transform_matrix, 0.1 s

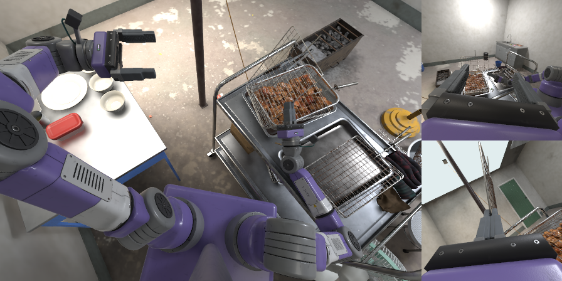R 513 -201 260, 86 24 45, 43 -81 -41, 4. L 383 224 555, 27 -96 -7, -96 -26 -12, 94. Camera 28 11 928, 39 7 -92, 18 -98 0
right matrix: -0.264 0.430 0.863 0.513 -0.542 -0.806 0.236 -0.201 0.797 -0.406 0.446 0.260; gripper: 0.004
left matrix: -0.102 -0.959 0.266 0.383 -0.100 -0.256 -0.961 0.224 0.990 -0.124 -0.070 0.555; gripper: 0.094

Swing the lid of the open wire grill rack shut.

right matrix: -0.142 0.379 0.914 0.529 -0.690 -0.700 0.183 -0.231 0.710 -0.605 0.361 0.242; gripper: 0.006
left matrix: -0.101 -0.959 0.266 0.383 -0.100 -0.256 -0.961 0.224 0.990 -0.124 -0.070 0.554
